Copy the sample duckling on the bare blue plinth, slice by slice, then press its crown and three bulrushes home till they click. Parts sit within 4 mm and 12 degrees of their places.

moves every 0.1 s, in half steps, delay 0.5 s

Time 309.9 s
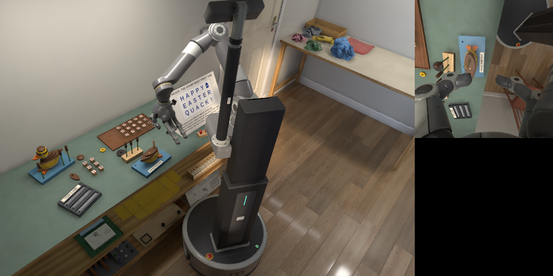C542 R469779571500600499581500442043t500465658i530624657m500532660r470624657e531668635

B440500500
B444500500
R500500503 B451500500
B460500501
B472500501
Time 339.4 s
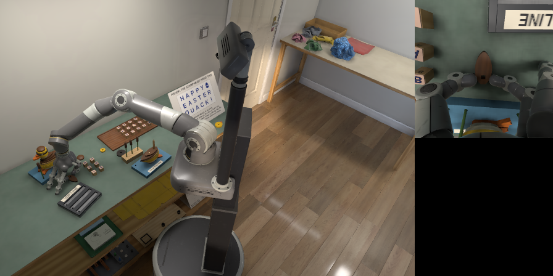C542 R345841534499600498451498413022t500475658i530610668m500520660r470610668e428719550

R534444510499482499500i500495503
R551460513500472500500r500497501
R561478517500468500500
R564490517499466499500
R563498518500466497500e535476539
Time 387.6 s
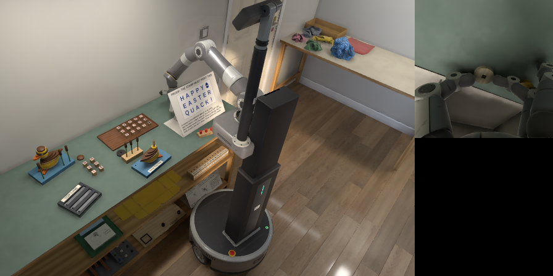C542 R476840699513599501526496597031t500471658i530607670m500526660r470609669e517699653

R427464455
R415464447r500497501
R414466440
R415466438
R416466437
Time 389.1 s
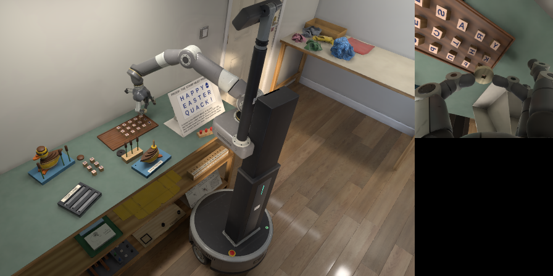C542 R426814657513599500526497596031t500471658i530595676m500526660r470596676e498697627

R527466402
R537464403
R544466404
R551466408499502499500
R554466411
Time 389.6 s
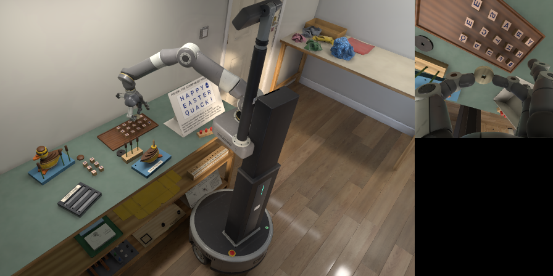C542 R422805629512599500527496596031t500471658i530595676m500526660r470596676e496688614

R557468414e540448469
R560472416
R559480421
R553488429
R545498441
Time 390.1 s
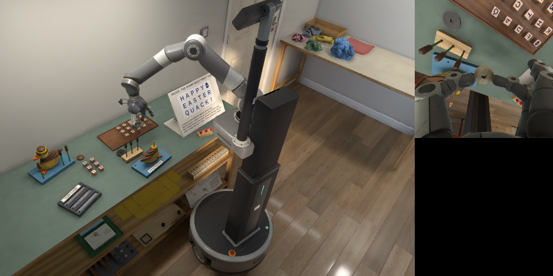C542 R433796603512599500528497596031t500471658i530595676m500526660r470596676e504671601

R534506455
R525508468
R516506480
R507502490
hold
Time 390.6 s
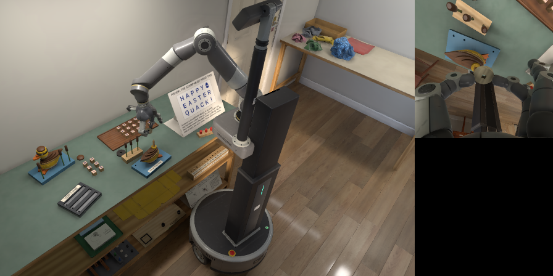C542 R449790581512599500528497596031t500471658i530595676m500526660r470596676e514658592

hold
hold
R507518501
R511532500499498501500
R507524501
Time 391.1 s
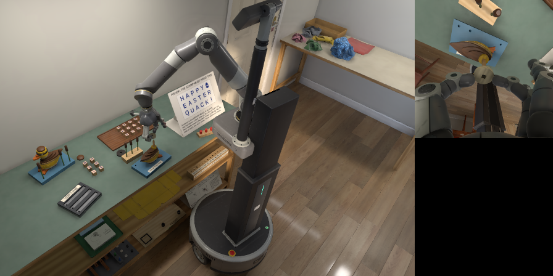C542 R453792575513599500528497596031t500471658i530595676m500526660r470596676e516656589

R501506501
hold
hold
R499504499500500503500
R499508499
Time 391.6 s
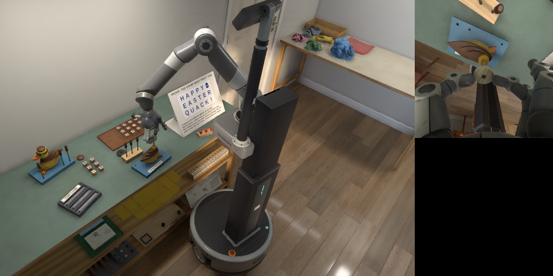C542 R455796575512599499527498596031t500471658i530595676m500526660r470596676e515657589

R500510500
R500510500
R501510501
R503508500
R503508500
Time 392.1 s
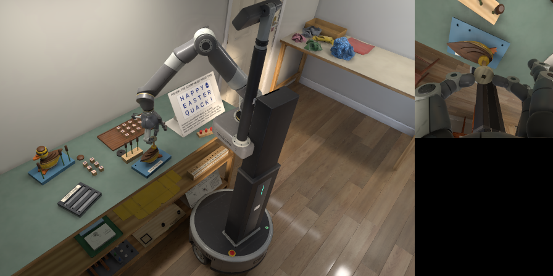C542 R454797575511599499527498596031t500471658i530595676m500526660r470596676e515657589

R500508500
hold
hold
hold
R500506500501502501500
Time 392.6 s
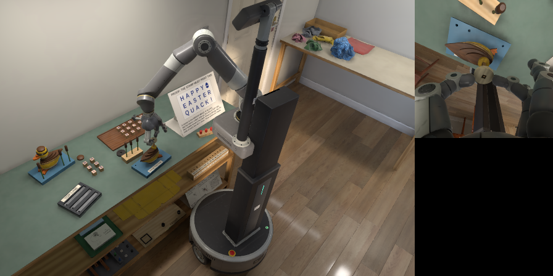C542 R455799575511599499527498596031t500472658i530595676m500526660r470596676e514658589

R500516500
R500524500
R500528500
R500530500
R500530500
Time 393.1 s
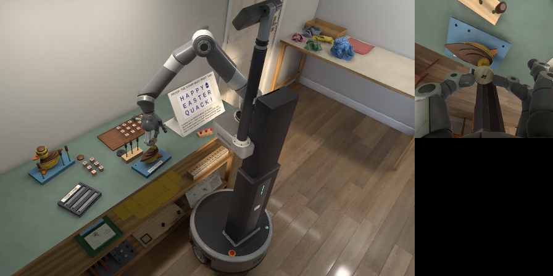C542 R455800575511599499527498596031t500472658i530595676m500526660r470596676e513659589

R500524500
R500514500
R500506500
hold
hold
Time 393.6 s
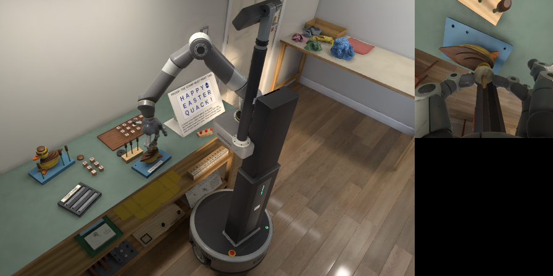C542 R455808575511599500528497596031t500472658i530595676m500526660r470596676e510662588

hold
Rt500504499m500494498
Rt500501500m500499500
Rt500498500m500502500
Rt500497500m500503500
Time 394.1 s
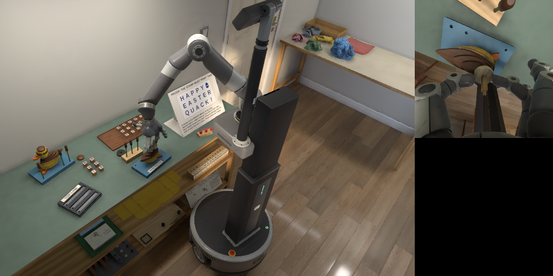C542 R455810575510599500528497596031t500472658i530595676m500526660r470596676e508664588

Rt500495500m500505500
Rt500495500i500512494m500505500r500512494
Ri500517491r500519489
Ri500520488r500519488
Ri500516489r500516489
Ri500513490r500512491
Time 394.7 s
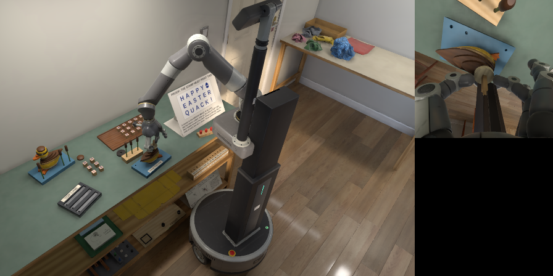C542 R455810575510599500528497596035t500470658i530595676m500528660r470596676e508664588

Ri500509493r500508494
Ri500506495r500504496
hold
hold
R503482500
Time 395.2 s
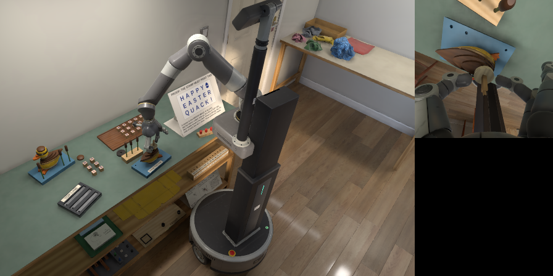C542 R455810575510599500528497596043t500466658i530617663m500532660r470619662e508664588

R508464500499500501500i500502498
R517448500500500506500e541460509
R528442499500500508500e554450504
R540448499500500508500e561448497
R547458500502500510500e562452496
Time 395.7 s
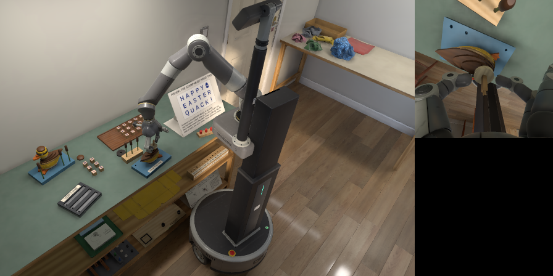C542 R455810575511599500528497596043t500466658i530623659m500532660r470624657e508664588

R544468500502500507500e554462496
R538476500502500504500
R528486499500500503500
R517492500
R508496500
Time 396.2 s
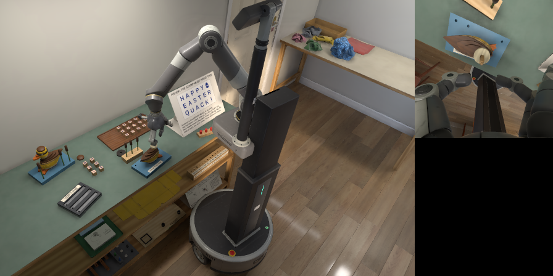C542 R462797575504600500528499596043t500466658i530623659m500532660r470624657e520653589

hold
hold
hold
B499500500
B492500500
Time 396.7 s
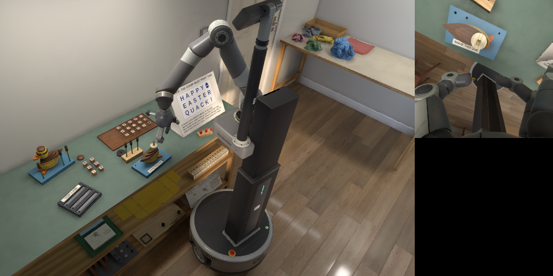C542 R470792575499600500528500596043t500466658i530623659m500532660r470624657e531646588

B478500500
B462500500
B452500500
B447500500
B447500500
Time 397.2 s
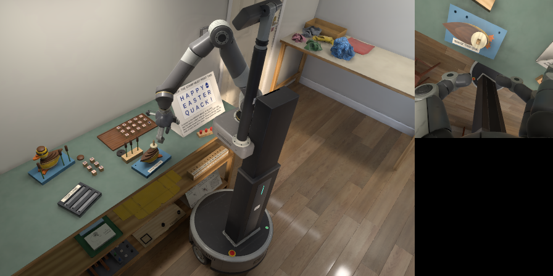C542 R470792574500600500528500596043t500466658i530623659m500532660r470624657e531646588

B453500500
B465500500
B480500500
B493500498
B500500490
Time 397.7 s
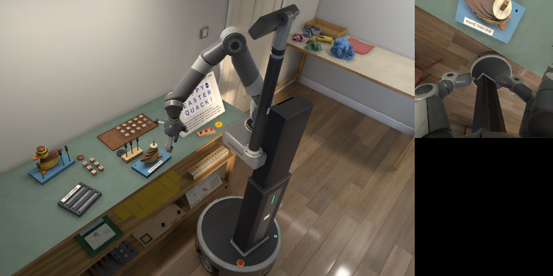C542 R485792556500600500528500596043t500466658i530623659m500532660r470624657e544646571

B501500477
B500500465
R500498503 B500500454
B500500444
R500500503 B500500436
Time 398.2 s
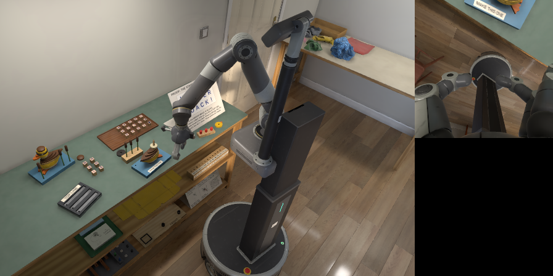C542 R493792546500600500528500596043t500466658i530623659m500532660r470624657e554646559

B500500430
B500500426
R501500501 B500500424
B500500425
B500500427
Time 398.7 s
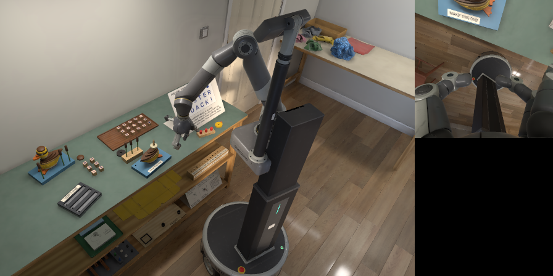C542 R494792566500600500544500590043t500466658i530623659m500532660r470624657e556646567

B500500431
B500500438
B500500446
B500500456
R499500499 B500500468
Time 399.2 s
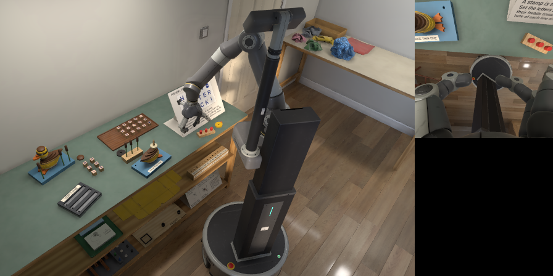C542 R506792599500600500567500574043t500466658i530623659m500532660r470624657e565646582

B500500480
R497500497 B501500492
B508500499
B519500501
R502500504 B532500500
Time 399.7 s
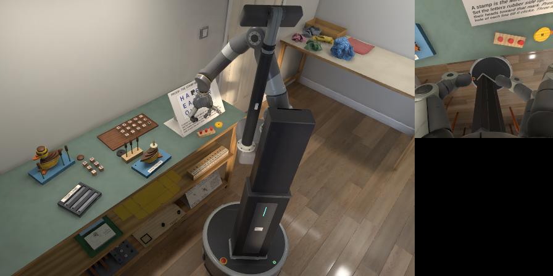C542 R519792619500600500581500558043t500466658i530623659m500532660r470624657e575646591

B544500500
B553500500
B558500500
B561500500
B560500500
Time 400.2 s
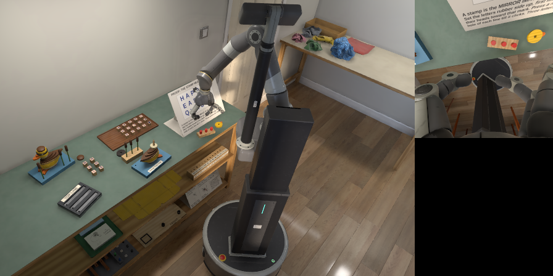C542 R521792626500600501583500556043t500466658i530623659m500532660r470624657e576646596

B555500500
B546500500
B536500500
B524500500
B511500500
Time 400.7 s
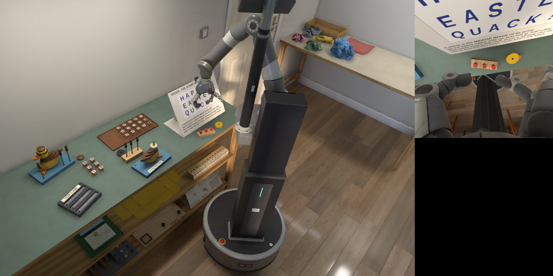C542 R521792657500600500583500556043t500466658i530623659m500532660r470624657e577646625

B502500509
B499500526
R498500496 B500500543
B500500554
B500500558
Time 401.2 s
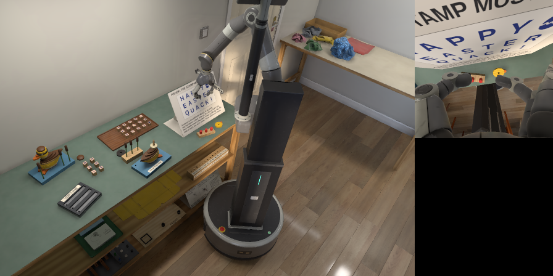C542 R522792678500600500583500556043t500466658i530623659m500532660r470624657e577646648

B500500555
B500500543
B500500525
hold
R502500504
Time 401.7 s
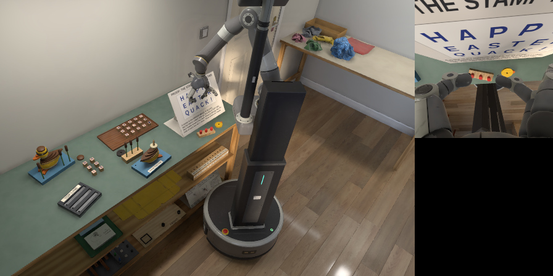C542 R512792664500600500574500567043t500466658i530623659m500532660r470624657e572646644

hold
R500500500
hold
hold
R508488518t500498500m500502500
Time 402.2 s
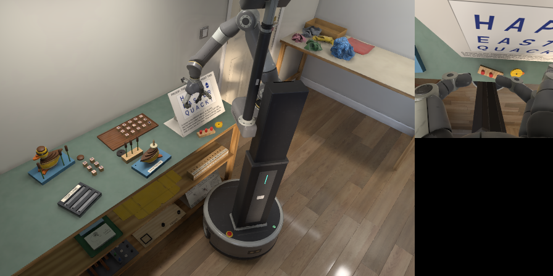C542 R506792653500600500566500575043t500466658i530623659m500532660r470624657e566646638

R517474541
R525462557i500503497
R529454569501500499500
R530448578
R530446587
R529446591
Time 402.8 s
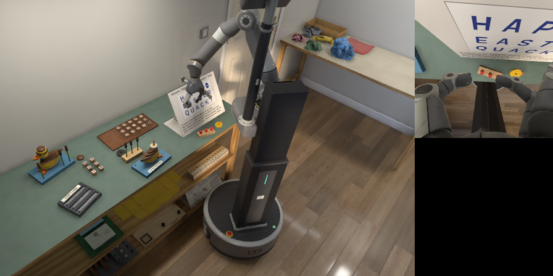C542 R506791655500600500566500575044t500465658i530623659m500532661r470624657e567645639

R529450594501502499500
R524460597501508499500
R520472601500514497500
R517482607500522497500
R510490609501528499500
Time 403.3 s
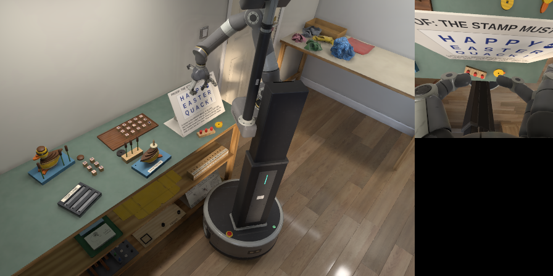C542 R514778674500600501566499575047t500464658i530622659m500534661r470624657e578641640

R504496609501532499500
R501502609501534499500
R494510608503534500500
R490518606503532500500
R487536598503530500500
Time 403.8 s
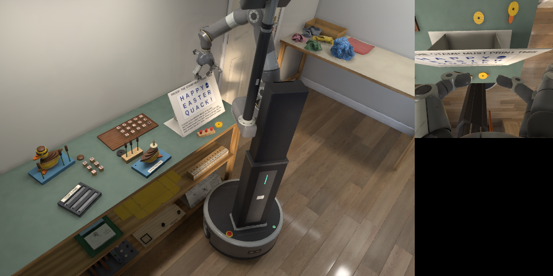C542 R520768702502600501574498567047t500464658i530622659m500534661r470624657e580643647

R487558589501528501500
R486576575501522501500
R487586563503518500500
R491596544503514500500e477568550
R492604528503510503500
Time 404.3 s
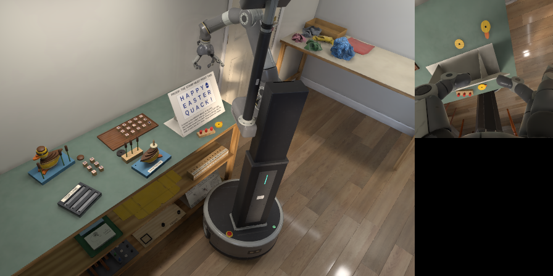C542 R520769731503600501591497541047t500464658i530622659m500534661r470624657e572654663

R496608518503506503500
R497606511
R496600504501502501500
R497590503
R499574501
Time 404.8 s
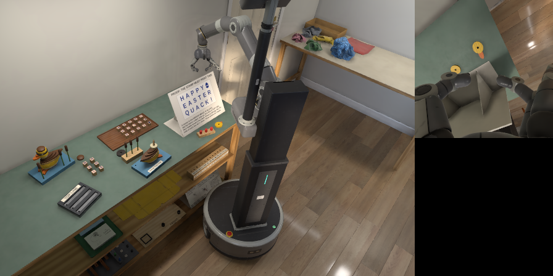C542 R517790751504600500598496522047t500464658i530622659m500534661r470624657e563674680

R500558500
R499540499
R499526499
R499512499
hold
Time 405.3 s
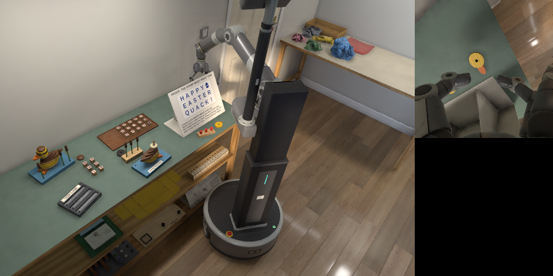C542 R516818754504600499598496518047t500464658i530622659m500534661r470624657e558691688

R500498500
hold
R499502499
R484518490
R473536482501500501500
